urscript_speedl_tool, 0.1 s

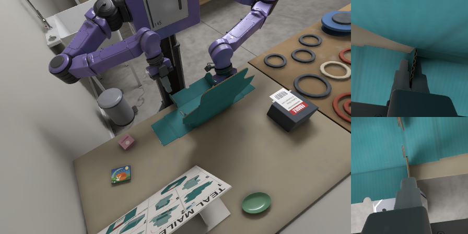R -116 537 507, 20 93 -32, -85 0 -53, 0. L 147 613 493, 19 93 -30, -85 0 -53, 7. Base. Camera 653, -13 83 55, 99 15 0

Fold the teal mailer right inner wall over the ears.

speedl(in_tool([0.000, 0.000, 0.000, 0.00, 0.00, 0.00]), a=5) # right
rq_move(255) # right
speedl(in_tool([0.000, 0.000, 0.000, 0.00, 0.00, 0.00]), a=5) # left
rq_move(255) # left
set_base([0.000, 0.000, 0.00])
